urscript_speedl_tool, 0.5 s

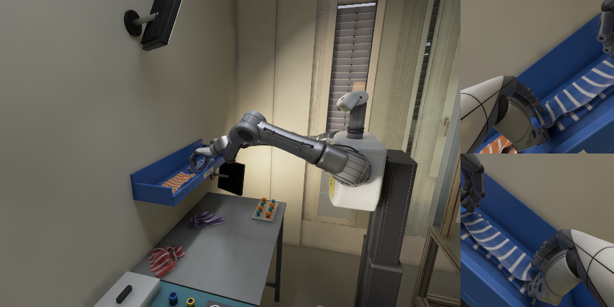R -120 464 1571, -37 93 6, -92 -37 14, 28, tips 15 28 134, 25 73 135, 7 73 135, -11 73 131. L -186 465 1375, -35 92 15, 86 38 -34, 29, tips 15 -28 134, 25 -73 135, 7 -74 135, -11 -73 131. Base. Camera 831, 0 28 96, 100 1 0

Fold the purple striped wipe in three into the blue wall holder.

speedl(in_tool([-0.002, 0.004, -0.006, 0.00, 0.00, 0.00]), a=5) # right
rq_move(186) # right
set_thumb([0.000, 0.000, 0.000]) # right
set_index([0.000, 0.000, 0.000]) # right
set_middle([0.000, 0.000, 0.000]) # right
set_ring([0.000, 0.000, 0.000]) # right
speedl(in_tool([0.001, -0.001, -0.006, 0.00, 0.00, 0.00]), a=5) # left
rq_move(186) # left
set_thumb([0.000, 0.000, 0.000]) # left
set_index([0.000, 0.000, 0.000]) # left
set_middle([0.000, 0.002, -0.001]) # left
set_ring([0.000, 0.000, 0.000]) # left
set_base([0.000, 0.000, 0.000])
